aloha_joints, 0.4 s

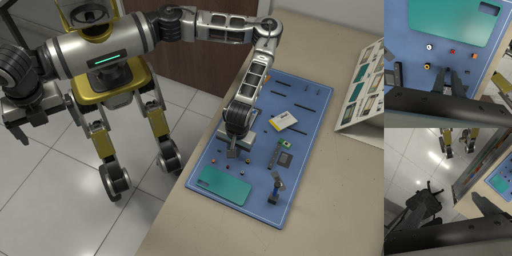R joints 155 36 -120 94 -40 101 -131, 359 -183 381, 0 0 -100, 0 100 0, 110. L joints 87 61 -96 109 -94 83 -3, 417 272 37, 0 0 -100, -78 -62 0, 16. Torso joints 342. Base. Camera 910 -45 1059, -52 19 -83, 40 92 -4
[1.521, 1.058, -1.677, 1.895, -1.640, 1.440, -0.057, 0.15, 2.707, 0.632, -2.100, 1.642, -0.706, 1.770, -2.292, 1.00, 0.342, 0.000, 0.000, 0.000]

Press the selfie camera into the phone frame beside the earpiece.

[1.509, 1.054, -1.682, 1.889, -1.650, 1.428, -0.079, 0.15, 2.707, 0.632, -2.100, 1.642, -0.706, 1.770, -2.292, 1.00, 0.342, 0.000, 0.000, 0.000]
